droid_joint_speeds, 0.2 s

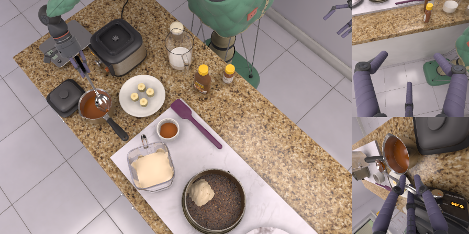R joints 112 28 24 56 46 69 114, -59 -794 133, 56 -11 -82, -78 -40 -48, 23. L joints 3 32 15 95 38 55 76, 507 19 199, -13 -77 -62, -94 -10 32, 102. Torso joints 362. Camera 685 -893 1223, -30 21 -93, 67 74 -5

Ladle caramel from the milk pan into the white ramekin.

[0.00, -0.01, -0.02, 0.02, -0.22, -0.26, 0.28, 1.00, 0.00, 0.00, 0.00, 0.00, 0.00, 0.00, 0.00, 0.00, 0.000]
